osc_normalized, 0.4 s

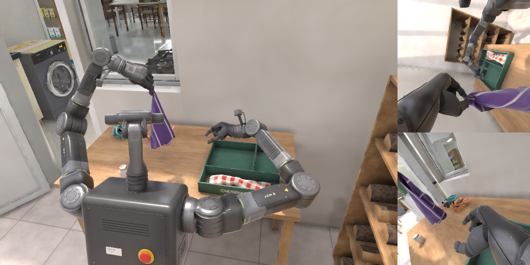R 552 -142 931, -30 83 -47, 94 34 0, 28, tips 15 17 125, 15 77 126, 6 44 74, -10 40 66, -22 39 60. L 552 97 1163, 54 -30 -79, 35 93 -11, 0, tips 16 -40 123, 16 -54 124, 7 -45 63, -10 -43 56, -22 -42 51. Base. Camera -451 -347 1605, 82 21 -53, 20 -98 -6

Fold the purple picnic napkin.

[0.000, 0.000, 0.000, 0.000, 0.000, 0.000, 0.41, 0.000, 0.000, 0.000, 0.000, 0.000, 0.000, 0.000, 0.000, 0.000, 0.000, 0.000, 0.000, 0.000, 0.000, 0.000, -0.036, 0.018, -0.024, 0.121, -0.076, -0.190, 1.00, 0.000, 0.000, 0.000, 0.000, 0.000, 0.000, 0.000, 0.000, 0.000, 0.000, 0.000, 0.000, 0.000, 0.000, 0.000, 0.000, 0.000, 0.000]
